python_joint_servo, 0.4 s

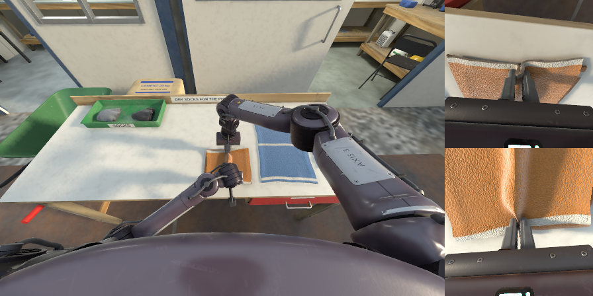R joints 80 1 -108 49 -70 4 138, 567 -28 845, 0 0 -100, -3 100 0, 4. L joints 11 13 -53 106 -14 -91 70, 404 -23 846, 34 1 -94, -3 100 0, 9. Torso joints 781. Base. Head 0 54. Camera 129 0 1482, 58 0 -82, 0 -100 0
right.servo_j([1.404, 0.023, -1.881, 0.856, -1.220, 0.071, 2.414])
right.gripper.move(0.004)
left.servo_j([0.189, 0.219, -0.921, 1.848, -0.246, -1.581, 1.215])
left.gripper.move(0.009)
torso.move(0.781)
base.move(0.000, 0.000, 0.000)
head.move(-0.001, 0.949)

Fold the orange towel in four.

right.servo_j([1.494, 0.085, -1.840, 0.979, -1.293, 0.084, 2.457])
left.servo_j([0.182, 0.147, -0.868, 1.920, -0.255, -1.718, 1.157])
left.gripper.move(0.005)
torso.move(0.783)
